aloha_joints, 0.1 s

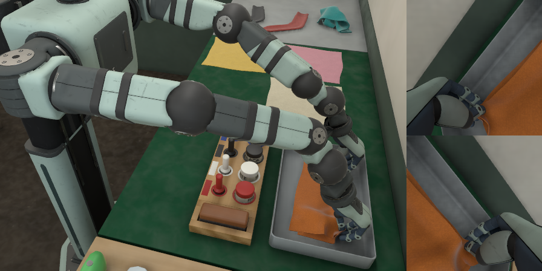R joints 93 0 42 37 39 -15 -35, 688 -121 27, -14 -1 -99, 99 1 -14, 0, tips 13 41 101, 18 49 106, 3 47 105, -10 42 102. L joints 94 -11 18 36 24 -25 -8, 688 71 26, -14 0 -99, -99 -2 14, 0, tips 16 -41 102, 18 -51 107, 3 -39 103, -10 -38 102. Torso joints 739. Base. Camera 526 -623 681, -22 72 -66, 96 29 -1
[1.648, -0.195, 0.315, 0.632, 0.422, -0.442, -0.136, 0.00, 0.016, -0.041, 0.102, 0.018, -0.051, 0.107, 0.003, -0.039, 0.103, -0.010, -0.038, 0.102, 1.616, 0.004, 0.737, 0.642, 0.672, -0.265, -0.605, 0.00, 0.013, 0.041, 0.101, 0.018, 0.049, 0.106, 0.003, 0.047, 0.105, -0.010, 0.042, 0.102, 0.739, 0.000, 0.000, 0.000]

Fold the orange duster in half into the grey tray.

[1.655, -0.192, 0.320, 0.649, 0.423, -0.432, -0.135, 0.00, 0.019, -0.072, 0.079, 0.015, -0.022, 0.091, 0.004, -0.032, 0.098, -0.010, -0.038, 0.102, 1.626, 0.016, 0.743, 0.668, 0.674, -0.251, -0.603, 0.00, 0.018, 0.070, 0.081, 0.017, 0.024, 0.093, 0.005, 0.036, 0.099, -0.010, 0.042, 0.102, 0.739, 0.000, 0.000, 0.000]
